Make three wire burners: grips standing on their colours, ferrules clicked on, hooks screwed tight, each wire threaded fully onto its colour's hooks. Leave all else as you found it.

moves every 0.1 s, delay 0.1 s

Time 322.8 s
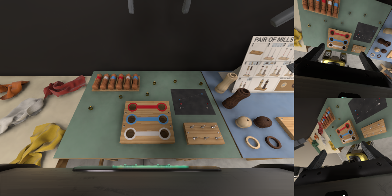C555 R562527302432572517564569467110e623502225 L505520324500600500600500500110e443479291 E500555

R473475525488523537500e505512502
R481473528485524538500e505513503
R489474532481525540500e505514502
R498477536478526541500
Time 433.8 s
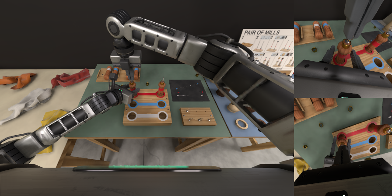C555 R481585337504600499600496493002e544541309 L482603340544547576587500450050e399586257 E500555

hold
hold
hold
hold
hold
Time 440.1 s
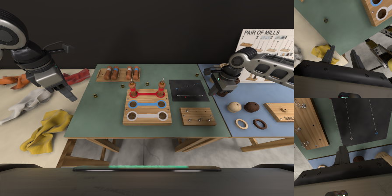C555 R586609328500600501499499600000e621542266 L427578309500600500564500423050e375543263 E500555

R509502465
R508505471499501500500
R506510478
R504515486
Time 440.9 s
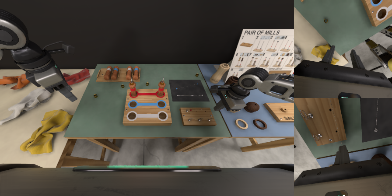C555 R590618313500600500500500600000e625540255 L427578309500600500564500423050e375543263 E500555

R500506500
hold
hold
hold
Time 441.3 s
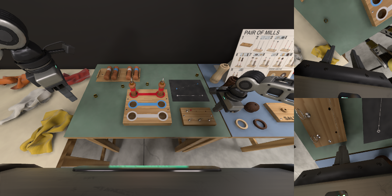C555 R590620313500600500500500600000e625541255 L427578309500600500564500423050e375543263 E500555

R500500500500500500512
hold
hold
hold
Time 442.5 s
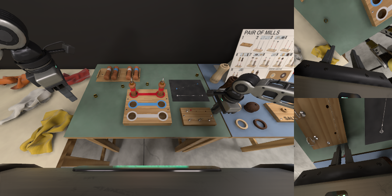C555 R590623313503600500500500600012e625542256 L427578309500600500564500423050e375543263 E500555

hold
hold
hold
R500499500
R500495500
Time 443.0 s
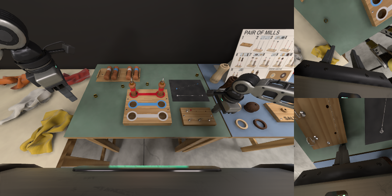C555 R590622313503600500500500600000e625542256 L427578309500600500564500423050e375543263 E500555

R500488500
R500482500
R500479500
R501478500
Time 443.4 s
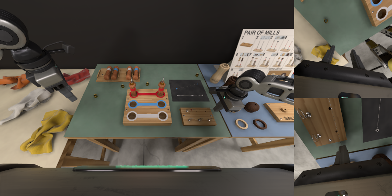C555 R590617313503600500500500600000e625540255 L427578309500600500564500423050e375543263 E500555

R500480499
R500488500
hold
R500500500
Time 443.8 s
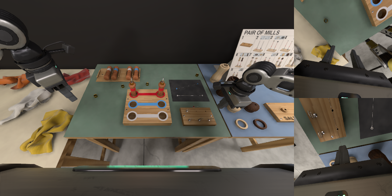C555 R590610313503600500500500600000e626538254 L427578309500600500564500423050e375543263 E500555

hold
hold
R500497500
R500492500500499500500
R498484501500496499500
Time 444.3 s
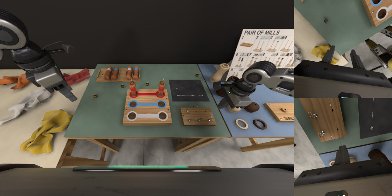C555 R590609313503600500500500600000e626538254 L427578309500600500564500423050e375543263 E500555

R495477502500490498500
R489474505500478495500
R484474507499467493500e496497517
R479479509499458491500
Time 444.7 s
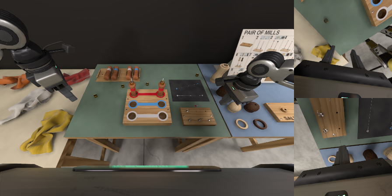C555 R587600314508600502477500597000e625537258 L427578309500600500564500423050e375543263 E500555

R477486511499453490500
R475493512498450491500
R474496512498450493500
R474498511497450495500
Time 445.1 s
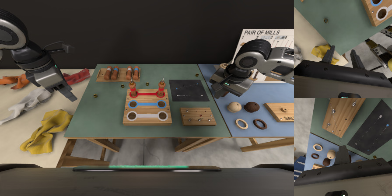C555 R577594319518598509420509559000e621538268 L427578309500600500564500423050e375543263 E500555

R473500511496449497500
R472501511495449499500e492499515
R471500510495449501500e492497514
R471500510496450500500e491498515
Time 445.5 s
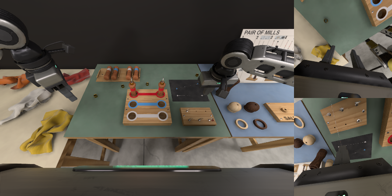C555 R567594323514598515401514497000e618539273 L427578309500600500564500423050e375543263 E500555

R472500510498451498500
R473499512505453493500
R474499514513456490500
R474498516523461485500
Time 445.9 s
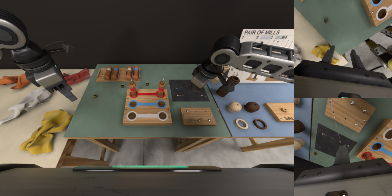C555 R554594328506598520428518433000e614538280 L427578309500600500564500423050e375543263 E500555

R474496518531468483500
R474494518537476483500e485498517
R474492518541482485500e480489524
R474490517543486489500e475495526
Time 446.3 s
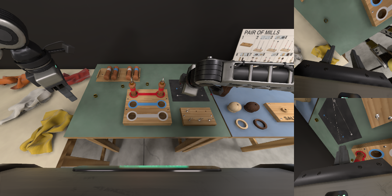C555 R542592336509573568479568429000e606538289 L427578309500600500564500423050e375543263 E500555

R475490515542488492500e472514521
R476491512535491495500e475521516
R478494508527494497500
R481497505517496499500
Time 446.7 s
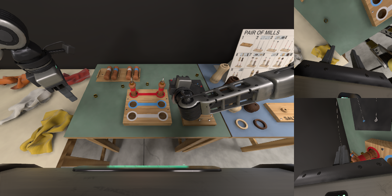C555 R533589341502530595496595470000e597543296 L427578309500600500564500423050e375543263 E500555

R484500503
R489501502
R493502501500500500500
R496501501
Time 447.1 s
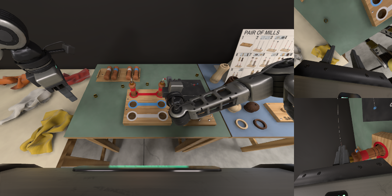C555 R526589343499516599498599484000e589548299 L427578309500600500564500423050e375543263 E500555

hold
R500500500
hold
hold
R500500499501501500500
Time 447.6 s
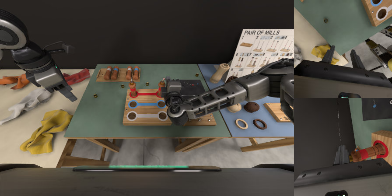C555 R525589343499516599498599484000e589548299 L427578309500600500564500423050e375543263 E500555

R501499498502502500500
R500499497
hold
R499499497
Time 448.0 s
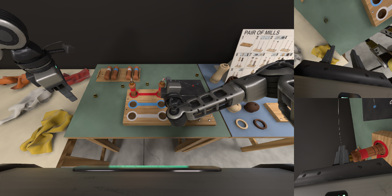C555 R525589342501514599497599486000e588549299 L427578309500600500564500423050e375543263 E500555

R499499496
R499499496
R499500496
R499500496
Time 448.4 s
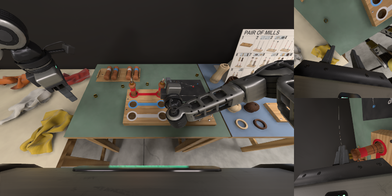C555 R525588341501514599497599486000e588549300 L427578309500600500564500423050e375543263 E500555

R499499497
R500499498
hold
hold
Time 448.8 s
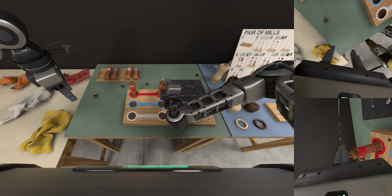C555 R524588340501514599497599486000e587549300 L427578309500600500564500423050e375543263 E500555

hold
hold
R500500499494502500500 L507500501501501499464
R500501498488504500500 L517501504502502497500
R500501497480506501500 L531502507503503495500
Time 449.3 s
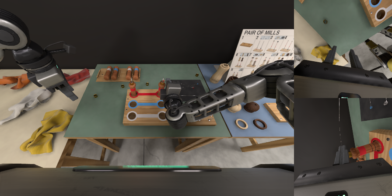C555 R524588339504522597497597478000e588549300 L430578309502600501563500422014e376544265 E500555

R500501496474507502500e501481505 L543502509504504493500
R499501496470506503500e500466508 L551502510505504492500
R498501495469505505500e500457507 L554503511506505491500
R499501495470507508500e504465502 L555503511506505491500
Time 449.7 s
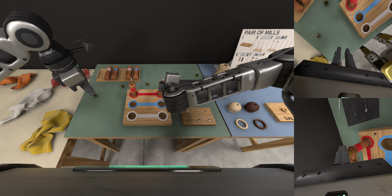C555 R524589338510560580489580441000e588536302 L450579313513599508558499418014e384551277 E500555

R500501494471509510500e506478498 L555502511506505491500
R499501493472512511500e508491497 L555502511506506491500
R499500494474514512500 L555502511506506491500
R498500494476517512500 L552502510506505491500
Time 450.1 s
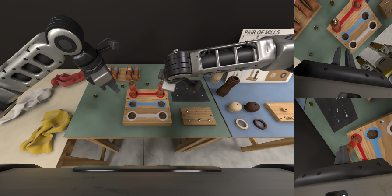C555 R524588335508587548466548419000e590531301 L474580318526595515551499414014e398557288 E500555

R498500494478519511500 L547502509505504492500
R497499493481522510500 L535501507504503494500
R497499494484526508500 L523501505503502496500
R496499495489530505500 L511501502
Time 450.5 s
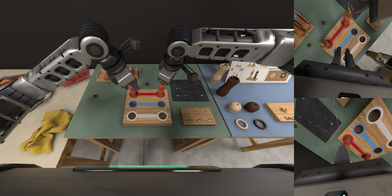C555 R522588333504598519435517426000e589532302 L490581321535592519547500411014e407561294 E500555

R496499496495533503500
R495500496500536501500
R495501497504539500500
R494501498506540499500
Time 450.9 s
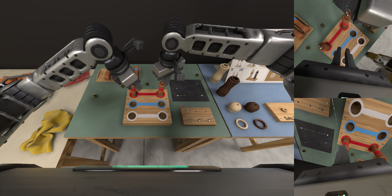C555 R520588331510599513406513469000e584534304 L491581321536591519546500411014e408561294 E500555

R494501499506541498500e483499507
R494501500506541499500
R494501501506541499500
R494501502505540499500e481498506
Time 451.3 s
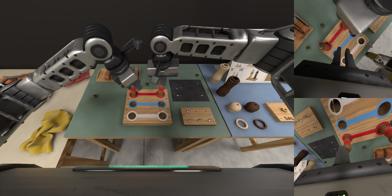C555 R518588331520597513406515529000e577534307 L491581321536591519546500411014e408561294 E500555

R494501503505540499500e481490506
R495500504506541499500e482492505
R496500504506540499500e485490504
R497501503505532499500e487491503
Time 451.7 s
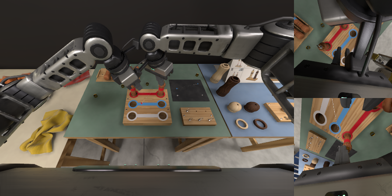C555 R516588333527596506439512578000e570531309 L491581321536591519546500411014e408561294 E500555

R497500503503523499500 L500500500
R499500501501512500500
hold
hold
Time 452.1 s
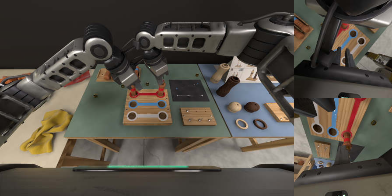C555 R515588333529596503457511590000e567530309 L491581321536591519546500411014e408561294 E500555

hold
hold
L499505501500502498500
L498510501500503496500
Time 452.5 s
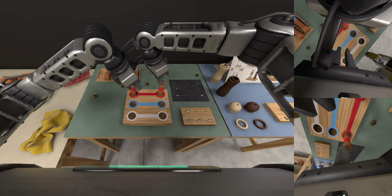C555 R515588333529596503457510589000e567530309 L491581321537591519545500411014e407561293 E500555

L495517501500504493500
L495521501500506491500
L496521501500505492500
L499519502500504494500
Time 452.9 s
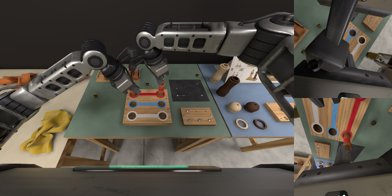C555 R515588333529596503457510589000e568530309 L489589322548586515539495408014e401566285 E500555

L502515502
L504512501500501499500
L505508501
L504506501
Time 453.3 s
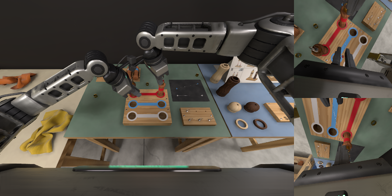C555 R515588333529596503457510589000e568530309 L490595323551585514536494407014e401569283 E500555

hold
hold
L500500500500500500486
hold
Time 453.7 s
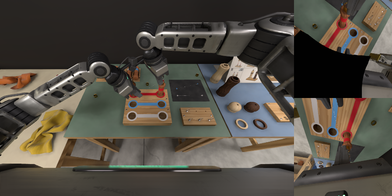C555 R515588333529596503457510589000e568530309 L491596323551585514536494407008e401569283 E500555

hold
hold
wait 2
R500500501500501500514
hold
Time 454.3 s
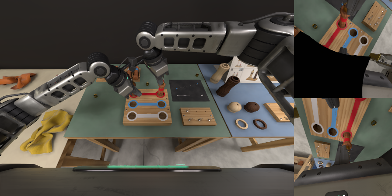C555 R515588333529596503457510589000e567530309 L491596323551585514536494407000e401569283 E500555

R500500500
hold
hold
hold
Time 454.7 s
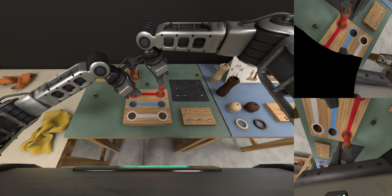C555 R515588333529596503457510590014e567530309 L491596323551585514536494407000e401569283 E500555

R499495500
R497490499501499500497 L500500500500500501500
R496488498504500502500 L498498502501501506500
R496490498509500504500 L496495506503503514500
R498494499515501508500 L495491510505505522500
